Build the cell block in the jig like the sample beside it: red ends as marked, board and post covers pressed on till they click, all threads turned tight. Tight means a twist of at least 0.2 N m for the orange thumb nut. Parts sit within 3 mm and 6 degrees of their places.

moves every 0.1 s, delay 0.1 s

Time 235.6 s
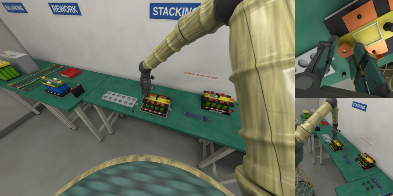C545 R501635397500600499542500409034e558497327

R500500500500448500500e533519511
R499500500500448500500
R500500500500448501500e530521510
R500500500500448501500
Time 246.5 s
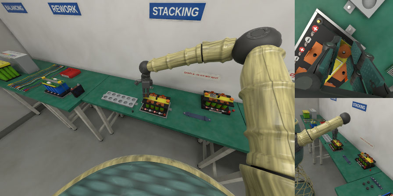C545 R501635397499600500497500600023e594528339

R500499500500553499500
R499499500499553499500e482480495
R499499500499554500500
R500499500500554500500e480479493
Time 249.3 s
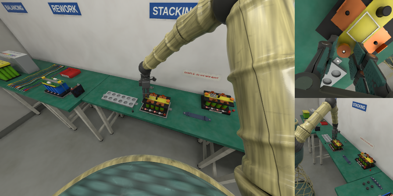C545 R501635397500600500520500402033e557497327

R500500500500448500500
R500500500500449500500e531520511
R499500500500449500500
R500500500500449500500e527521509
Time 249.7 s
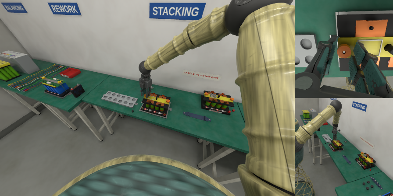C545 R501635397500600500584500445033e571505332

R500500500500449500500
R500500500500449500500e524522508
R499500500500449500500
R500500500500449500500e520521507
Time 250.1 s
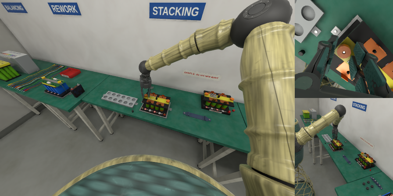C545 R501635397500600500599500511033e582514336

R500500499500449500500
R500500499500449500500e517520505
R500500500500448500500
R500501500500448500500e514520505
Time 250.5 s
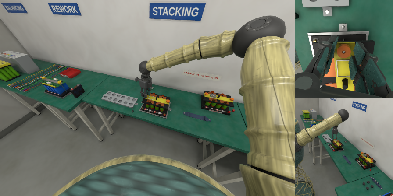C545 R501635397500600500555500584033e590523338

R500500500500449500500
R500500500500449500500e511518504
R499500500500449500500
R500501500500449500500e510518503
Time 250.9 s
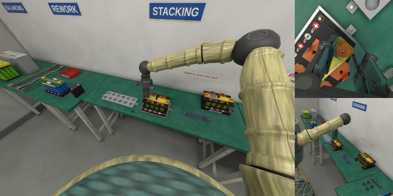C545 R501635397500600500479500598033e596531340

R500500500500449500500
R500500499500449500500e507516503
R499500500500448500500
R500500500500448500500e507515502
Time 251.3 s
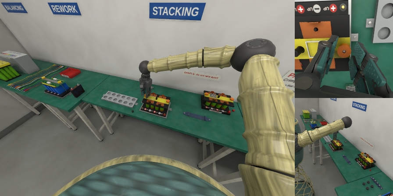C545 R501635397500600500422500563033e599538341

R500500500500449500500
R500500499500449500500e506514502
R499499500500449500500
R500500500500449500500e504513502
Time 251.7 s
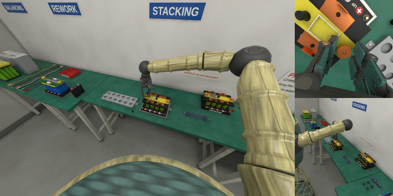C545 R501635397500600500402500479033e602544342

R500500500500461500483
R500500500500481500500
R500500500500495500500
R500500500
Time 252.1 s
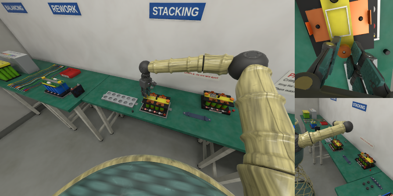C545 R501635397500600500428500431022e603547342

hold
hold
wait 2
R500500500500522500500e498497500
R500500500500543500500
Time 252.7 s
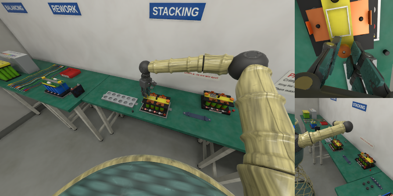C545 R501635397500600500425500434022e603547342

R500500500500551500500e495489499
R500500500500551500500
R500500500500551500500e495489499
R500500500500551500500
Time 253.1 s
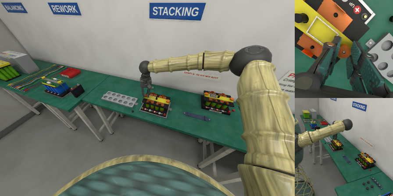C545 R501635397499600500400499504022e602543342

R500500500500551500500e494487498
R500500500500552500500
R500500500500552500500e492486498
R500500500499551500500
